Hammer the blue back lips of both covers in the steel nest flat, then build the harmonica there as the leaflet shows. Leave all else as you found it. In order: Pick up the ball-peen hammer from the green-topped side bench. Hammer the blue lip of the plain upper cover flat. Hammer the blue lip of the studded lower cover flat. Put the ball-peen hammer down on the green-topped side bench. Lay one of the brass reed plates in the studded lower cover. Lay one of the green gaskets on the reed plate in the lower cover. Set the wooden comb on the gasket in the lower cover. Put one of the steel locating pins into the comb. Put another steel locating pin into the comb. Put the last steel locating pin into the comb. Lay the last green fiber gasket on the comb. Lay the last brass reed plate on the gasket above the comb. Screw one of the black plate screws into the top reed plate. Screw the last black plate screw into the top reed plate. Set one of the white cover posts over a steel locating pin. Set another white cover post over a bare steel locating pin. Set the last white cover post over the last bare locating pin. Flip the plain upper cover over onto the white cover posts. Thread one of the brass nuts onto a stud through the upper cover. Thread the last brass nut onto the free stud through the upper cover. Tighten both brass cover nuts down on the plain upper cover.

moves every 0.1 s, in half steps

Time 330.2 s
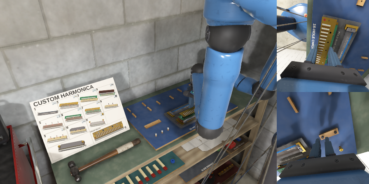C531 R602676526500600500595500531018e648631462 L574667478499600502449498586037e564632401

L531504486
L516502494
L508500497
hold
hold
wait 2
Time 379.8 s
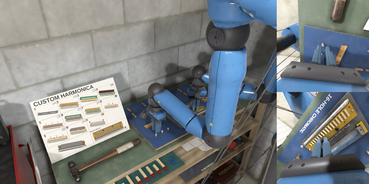C531 R577675490500600499401500514009e647631455 L518677451500600500448500586016e567632390

R500502500502582501500
R500500500502580501500
R500502500500580500500
R500502500500582500500
R502502501500582500500
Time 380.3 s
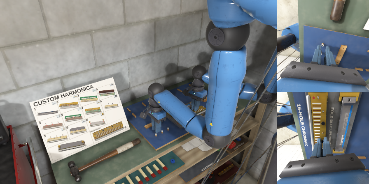C531 R577676490500600500440500580009e647631455 L518677452500600500448500586016e567632390

R502500501500582500500
R502502501500582500500
R500502500500580500500
R500500500500574500500
R500500500500544500500
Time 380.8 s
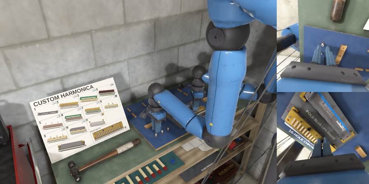C531 R577676490500600500511500599009e647631455 L518677451500600500448500586016e567632390

hold
hold
R500500500500500500506
hold
hold
hold
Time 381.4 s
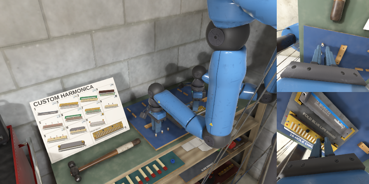C531 R577676490500600500517500598015e647631455 L518677452500600500448500586016e567632390

hold
R500500500500472500500
R500500500500428500500
R500500500500402500500
R500500500500394500500
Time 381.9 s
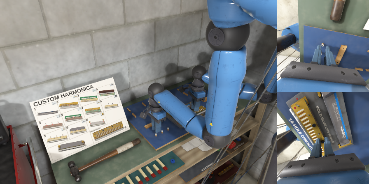C531 R577676490500600500462500593015e647631455 L518677452500600500448500586016e567632390

R500500500500394500500
R500498500500394500500
R500498500500394500500
R500500500500394500500
R501500498500394500500
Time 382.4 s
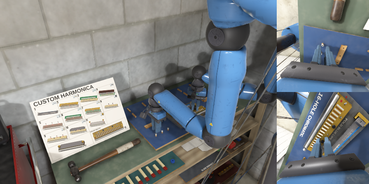C531 R577676490500600500401500517015e647631455 L518677452500600500448500586016e567632390

R501500498500394500500
R500500500500394500500
R500500500500394500500
R500500500500394500500
R500500500500392500500
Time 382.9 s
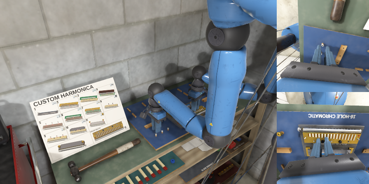C531 R577676490500600500434500425015e647631455 L518677452500600500448500586016e567632390

R500500500500394500500
R500498500500394500500
R500498500500394500500
R500500500500394500500
R500500500500394500500
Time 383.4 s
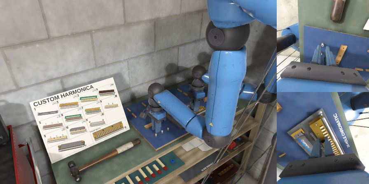C531 R577676490500600500529500404015e647631455 L518677452500600500448500586016e567632390

R500500500500394500500
R500500500502392501500
R500500500502394501500
R500498500500394500500
R500498500500394500500
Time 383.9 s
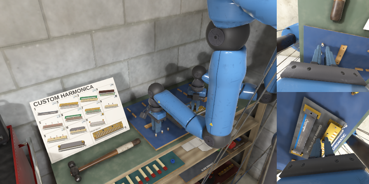C531 R577676490500600500594500465015e647631455 L518677452500600500448500586016e567632390

R500500500500394500500
R501500498500394500500
R501500498500394500500
R502500501500394500500
R502500501500422500500
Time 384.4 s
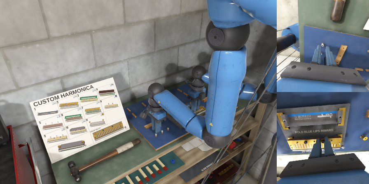C531 R577676490500600500574500567015e647631455 L518677452500600500448500586016e567632390

R500498500500466500500
hold
R500500500500500500495
hold
hold
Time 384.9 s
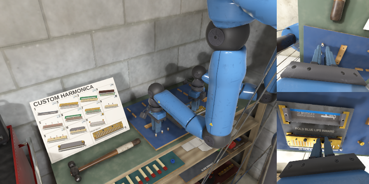C531 R577676490500600500569500573010e647631455 L518677452500600500448500586016e567632390

hold
R500500500500500500497
hold
hold
R500500500500528500500
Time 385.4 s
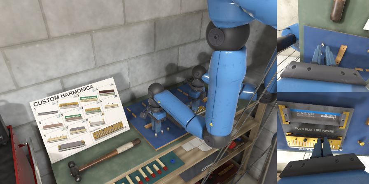C531 R577676490500600500571500571009e647631455 L518677451500600500448500586016e567632390

R500500500500572500500
R500500500500598500500
R500500500500606500500
R500500500500606500500
R500500500500606500500
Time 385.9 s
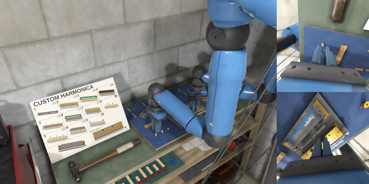C531 R577676490500600500600500495009e647631455 L518677452500600500448500586016e567632390

R500500500500606500500
R500500500500606500500
R498500499500606500500
R498500499500606500500
R500500500500606500500
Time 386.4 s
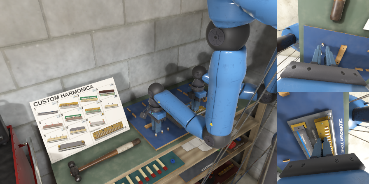C531 R577676490500600500539500408009e647631455 L518677452500600500448500586016e567632390

R500500500500606500500
R500500500500606500500
R500500500500606500500
R500500500500606500500
R500500500500606500500
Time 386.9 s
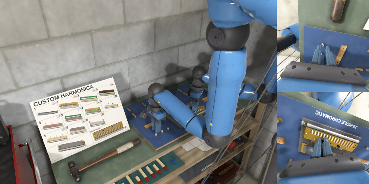C531 R577676490500600500442500418009e647631455 L518677451500600500448500586016e567632390

R500500500500606500500
R500500500500608500500
R500500500500608500500
R500500500500606500500
R502500501500606500500
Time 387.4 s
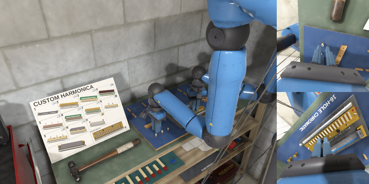C531 R577676490500600500400500507009e647631455 L518677451500600500448500586016e567632390

R502500501500606500500
R500500500500606500500
R500500500500606500500
R500500500500606500500
R500500500500608500500
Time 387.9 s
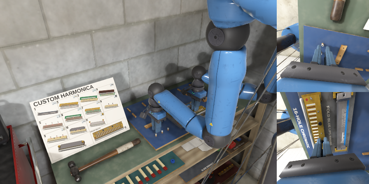C531 R577676490500600500453500588009e647631455 L518677452500600500448500586016e567632390

R500500500500606500500
R500500500500606500500
R500500500500578500500
R500500500500534500500
hold
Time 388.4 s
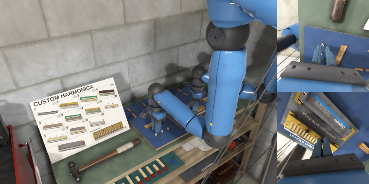C531 R577676490500600500517500598009e647631455 L518677452500600500448500586016e567632390

hold
R500500500500500500506
hold
hold
hold
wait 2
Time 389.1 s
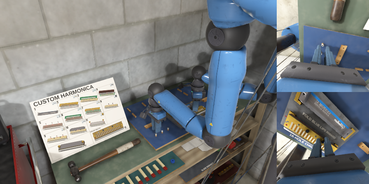C531 R577676490500600500517500598015e647631455 L518677452500600500448500586016e567632390

R500498500500490500500
R500498500500450500500
R500500500500412500500
R501500498500396500500
R501500498500394500500
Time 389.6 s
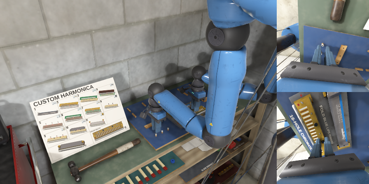C531 R577676490500600500453500588015e647631455 L518677452500600500448500586016e567632390

R500500500500394500500
R500500500499394502500
R500498500499394502500
R500498500500394500500
R500500500500394500500
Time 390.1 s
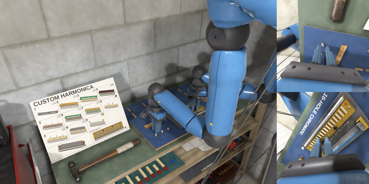C531 R577676490500600500400500506015e647631455 L518677452500600500448500586016e567632390

R500500500500394500500
R502500501500394500500
R500500500500394500500
R500500500500394500500
R500500500500392500500
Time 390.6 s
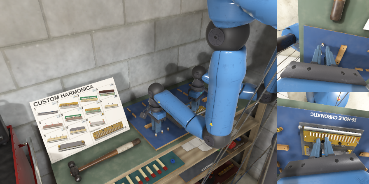C531 R577676490500600500442500419015e647631455 L518677452500600500448500586016e567632390

R500498500500394500500
R500498500502394501500
R500500500502394501500
R501500498500394500500
R501500498500394500500
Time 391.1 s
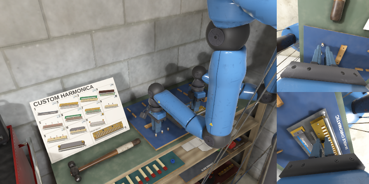C531 R577676490500600500539500408015e647631455 L518677452500600500448500586016e567632390

R500500500500392500500
R500500500500394500500
R500500500500394500500
R500498500500394500500
R500498500500394500500
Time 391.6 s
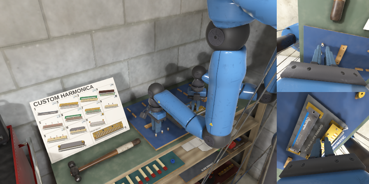C531 R577676490500600500597500475015e647631455 L518677452500600500448500586016e567632390

R500500500502394501500
R500500500502394501500
R500500500500394500500
R500500500500404500500
R500500500500442500500
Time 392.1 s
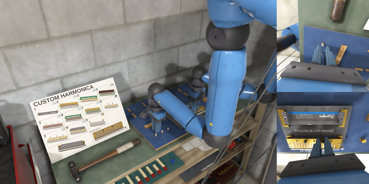C531 R577676490500600500571500571015e647631455 L518677452500600500448500586016e567632390

hold
hold
R500498500500500500495
hold
hold
R500500500500500500497
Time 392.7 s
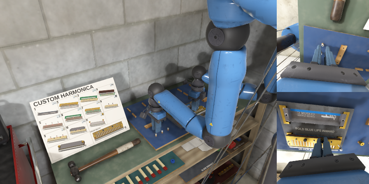C531 R577676490500600500568500573010e647631455 L518677452500600500448500586016e567632390

hold
hold
R500500500500512500500
R500500500500550500500
R500500500500588500500
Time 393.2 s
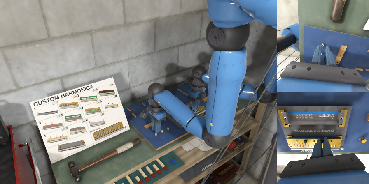C531 R577676490500600500580500560009e647631455 L518677452500600500448500586016e567632390

R500500500500604500500
R501500498500606500500
R501500498500606500500
R500500500500606500500
R500500500500606500500
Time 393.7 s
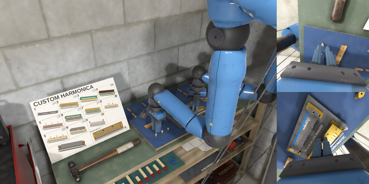C531 R577676490500600500594500465009e647631455 L518677452500600500448500586016e567632390

R500500500500606500500
R500500500500606500500
R500500500500606500500
R500500500500606500500
R500500500500606500500
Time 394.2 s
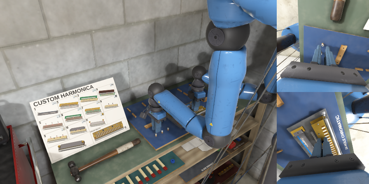C531 R577676490500600500520500402009e647631455 L518677451500600500448500586016e567632390

R500500500500606500500
R500500500500606500500
R500500500500606500500
R499500502500606500500
R499500502500608500500
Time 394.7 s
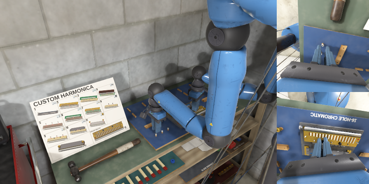C531 R577676490500600500427500431009e647631455 L518677451500600500448500586016e567632390

R500500500500608500500
R500500500500606500500
R502500501500606500500
R502500501500606500500
R500500500500606500500
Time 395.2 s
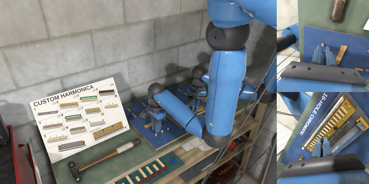C531 R577676490500600500404500527009e647631455 L518677452500600500448500586016e567632390

R500500500500606500500
R500500500500606500500
R500500500500606500500
R500500500500606500500
R500500500500606500500
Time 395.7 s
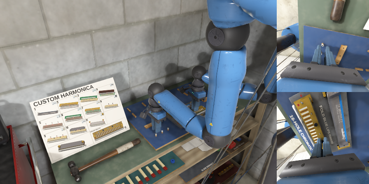C531 R577676490500600500472500596009e647631455 L518677452500600500448500586016e567632390

R500500500500596500500
R500500500500556500500
R500500500500518500500
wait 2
R501500498500500500506
hold
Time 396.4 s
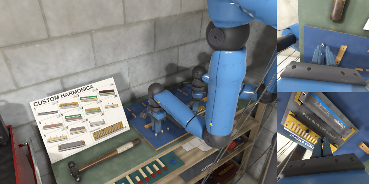C531 R577676490500600500518500598009e647631455 L518677452500600500448500586016e567632390

hold
R500500500
hold
hold
R500500500500488500500
R500500500500450500500
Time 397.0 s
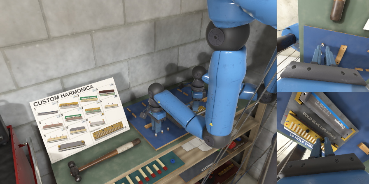C531 R577676490500600500514500599015e647631455 L518677452500600500448500586016e567632390

R500500500500412500500
R500498500500396500500
R500498500500392500500
R500500500500392500500
R500500500500394500500
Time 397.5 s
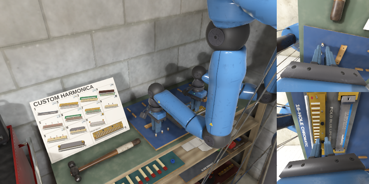C531 R577676490500600500428500569015e647631455 L518677452500600500448500586016e567632390

R500500500500392500500
R500500500500392500500
R500500500500394500500
R500498500500392500500
R500498500500394500500
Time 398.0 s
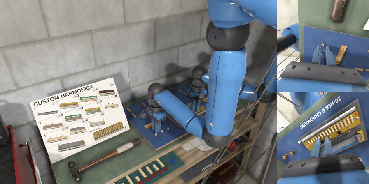C531 R577676490500600500403500474015e647631455 L518677452500600500448500586016e567632390

R500500500500394500500
R501500498500392500500
R501500498500392500500
R500500500500392500500
R500500500500392500500
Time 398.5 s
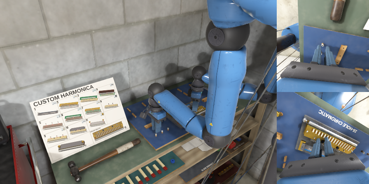C531 R577676490500600500472500404015e647631455 L518677452500600500448500586016e567632390

R500498500500394500500
R500498500500404500500
R500500500500442500500
hold
R500500500500498500500
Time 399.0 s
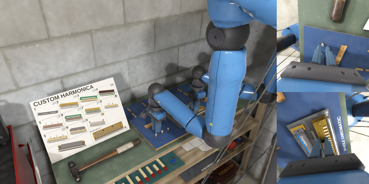C531 R577676490500600500537500407015e647631455 L518677452500600500448500586016e567632390

R500500500500500500494
hold
hold
R500498500500500500497
hold
